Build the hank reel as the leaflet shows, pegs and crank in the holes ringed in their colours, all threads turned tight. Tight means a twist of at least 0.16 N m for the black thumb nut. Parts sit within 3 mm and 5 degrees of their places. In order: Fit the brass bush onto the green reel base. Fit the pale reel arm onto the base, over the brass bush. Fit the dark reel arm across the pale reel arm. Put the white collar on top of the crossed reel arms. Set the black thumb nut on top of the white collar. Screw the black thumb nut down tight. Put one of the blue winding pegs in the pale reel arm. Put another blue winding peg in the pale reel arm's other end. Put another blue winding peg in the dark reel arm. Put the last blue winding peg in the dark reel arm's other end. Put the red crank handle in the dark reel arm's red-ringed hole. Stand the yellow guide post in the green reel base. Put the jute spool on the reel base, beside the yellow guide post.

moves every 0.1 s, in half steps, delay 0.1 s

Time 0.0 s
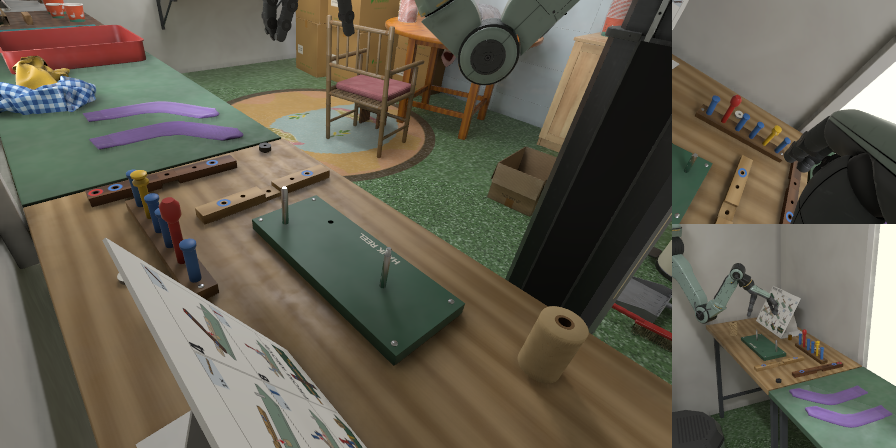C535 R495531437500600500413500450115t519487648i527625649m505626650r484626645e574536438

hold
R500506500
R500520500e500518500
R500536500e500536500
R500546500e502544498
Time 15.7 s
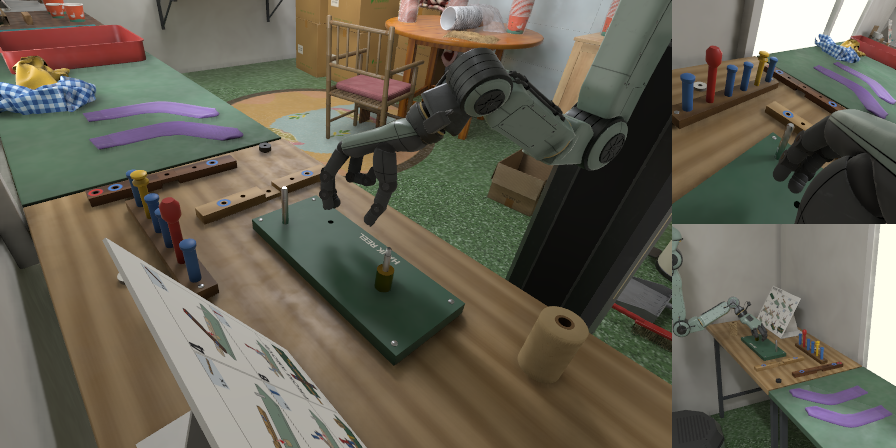C535 R510588388480596478418497557054t519520648i531593650m508593650r486548579e622567418

R450506588500516500500
R448508586500516500500
R448510586500516500500
R448512586498516500500
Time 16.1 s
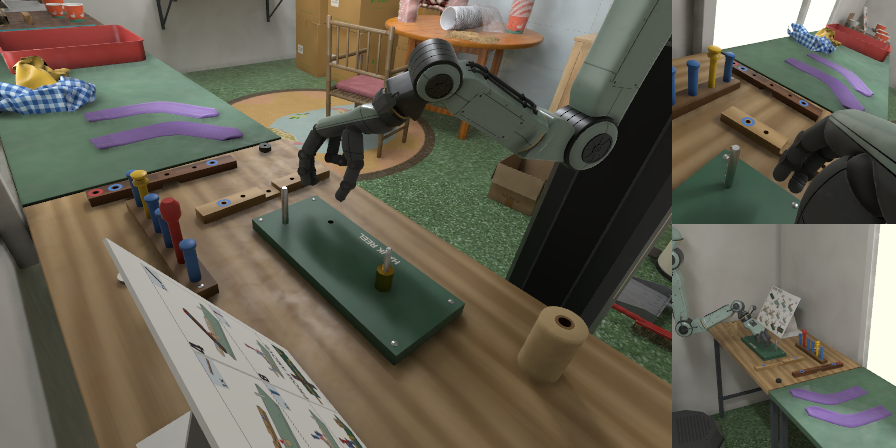C535 R500589405479595479424497565054t519520648i531593650m508593650r486548579e617567418

R446514585498514500500
R447520581498512500500
R448524577498512500500
R455524564500510500500
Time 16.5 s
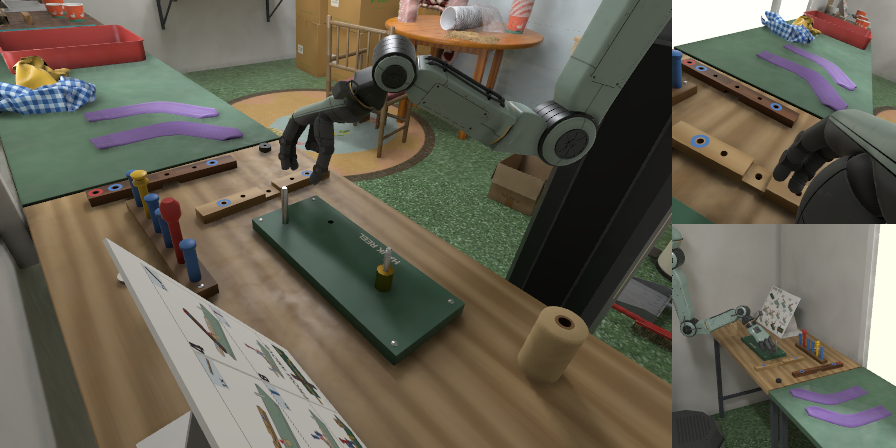C535 R489592424478595479431500573054t519520648i531593650m508593650r486548579e607566420

R464524546
R481516523
hold
R500500498500502500500
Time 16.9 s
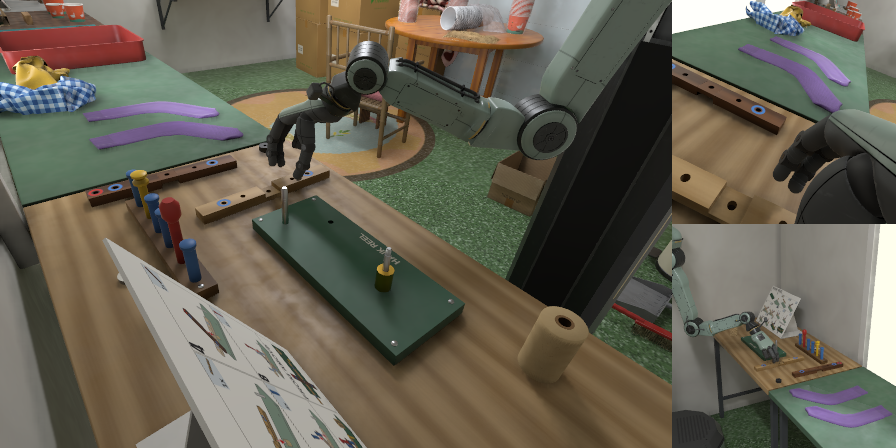C535 R481597435477595479434501575054t519520648i531593650m508593650r486548579e601564422

R500500498500502500500
hold
R498504498
R495520495
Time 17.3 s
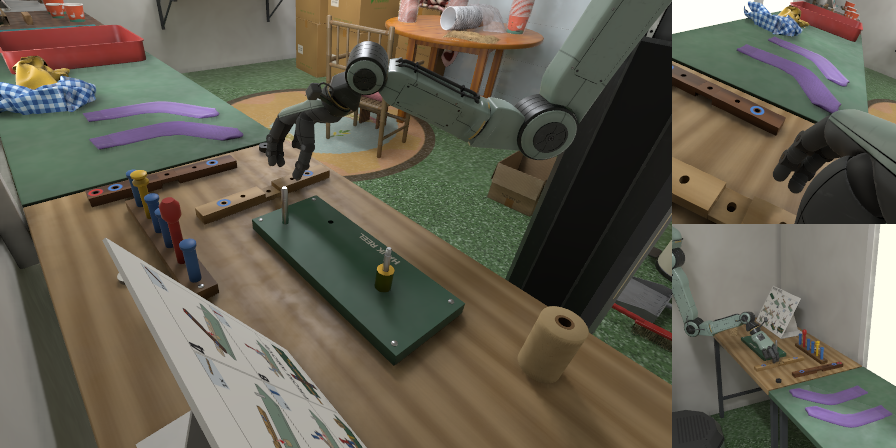C535 R481597435477595480435500576054t519520648i531593650m508593650r486548579e601564421

R491536492
R490542490
R489538492
R493522496
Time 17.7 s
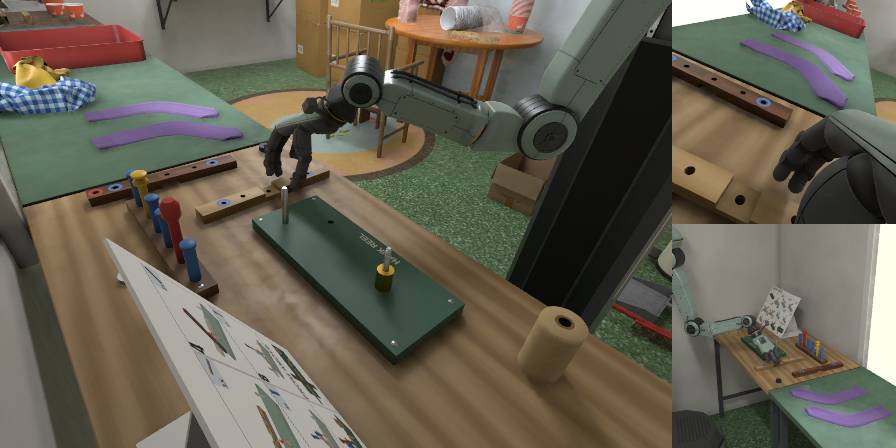C535 R479605433477595480435501576054t519520648i531593650m508593650r486548579e600564421

hold
Rm500502501
hold
Rt500502500i500498500m500500501
Rt500505500i500495500m500496501
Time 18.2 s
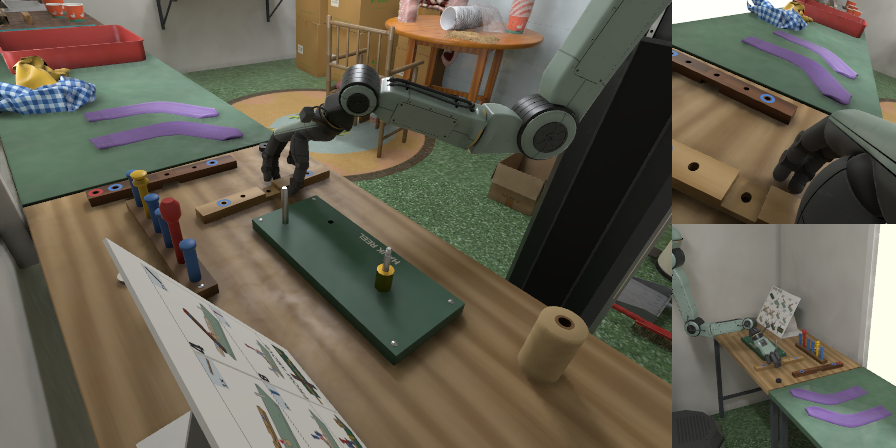C535 R479606433477595480435500576054t519519648i531593650m508591649r486548579e600564421

hold
Rt500504500i500495500m500496500
Rt500504500i500495500m500495500
Ri500495500m500495500
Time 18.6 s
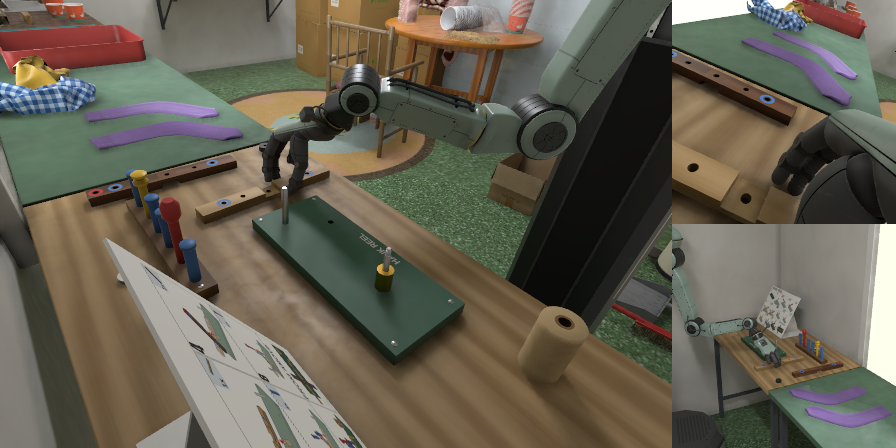C535 R478606433476595480435500576045t520524649i531588650m508589650r486548579e600564421

Rt500504500i500495500
Rt500504500i500495500m500495500
Rt500504500i500495500
Rt500499500i499494500m500496500
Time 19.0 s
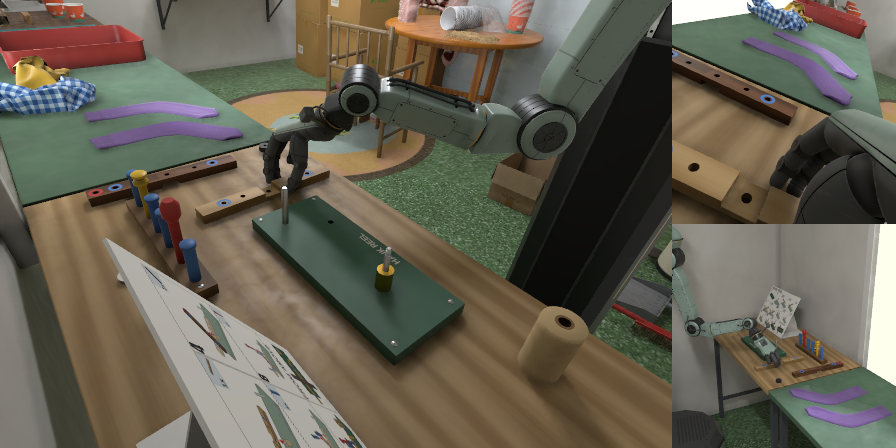C535 R478606433476595480435500576036t520528649i531582650m509585649r486548579e600564421

Ri499500500m500496501
Rm500496501
Rm499495500
Rm499494500
Rt500502500i500498500m499499500
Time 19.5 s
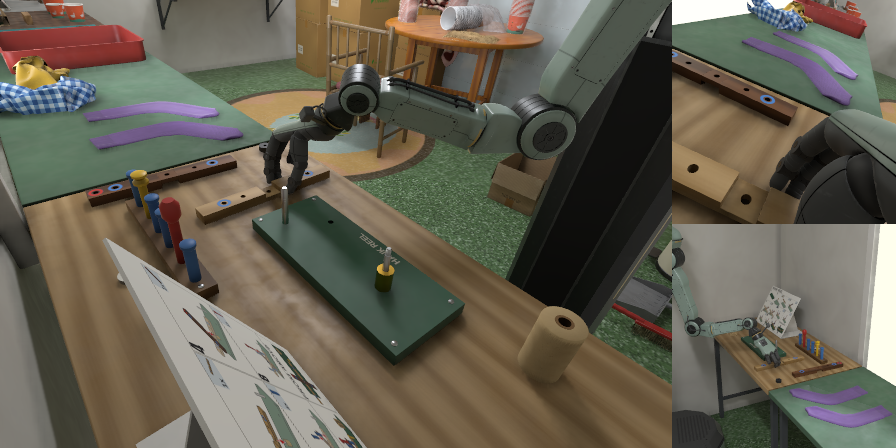C535 R478605433476595480435500576035t519526649i530581650m508579650r486548579e600564421

Rt501516497i499492498m500494498r500500499
Rt503531492i499485496m499488495r500500496
Rt504539487i498482494m499482493
R502500498t504537487i498482494m499482492r500500496
R504478499500496500500t504537486i497480493m499481492r500500497
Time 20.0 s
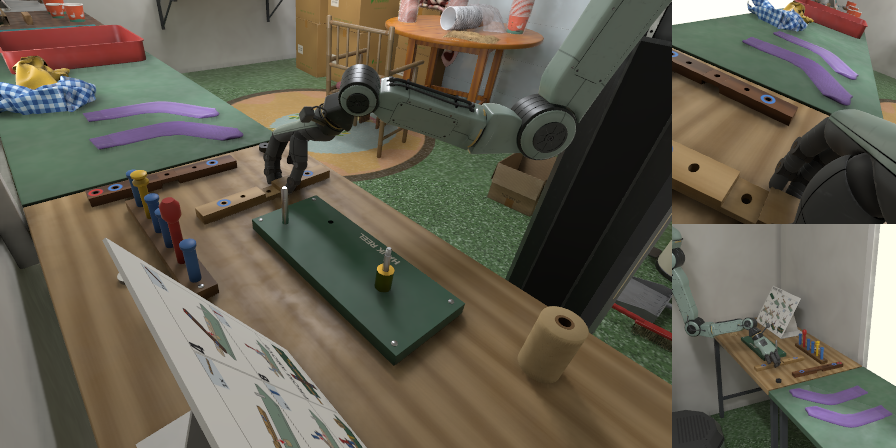C535 R478606433476595480435500576030t520530649i531579650m508579650r486548576e600564421

R505448497500490500500t503534488i498481494m499482493r500500497
R509416485500476500500t502528492i498484496m499485495r500501497
R516400471498464500500r500501497
R528406451498454500500t503532490i498483495m499483494r500501497
